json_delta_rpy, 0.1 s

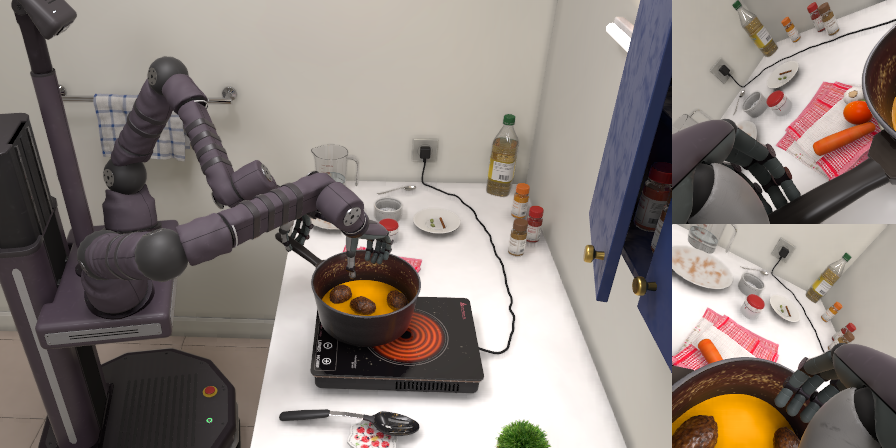R 652 -265 201, 0 0 -100, 67 74 0, 61, tips 15 4 140, 21 80 141, 4 80 140, -12 80 136, -27 83 121. L 510 -100 167, 0 0 -100, -78 -63 0, 23, tips 15 -19 140, 21 -57 140, 4 -58 141, -13 -59 136, -27 -54 121. Camera 418 -1484 1118, 12 83 -54, 99 -14 -1

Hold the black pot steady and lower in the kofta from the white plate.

{"right": {"position": {"x": 0.2, "y": 0.1, "z": 0.8}}, "left": {"grip": 0.08}}
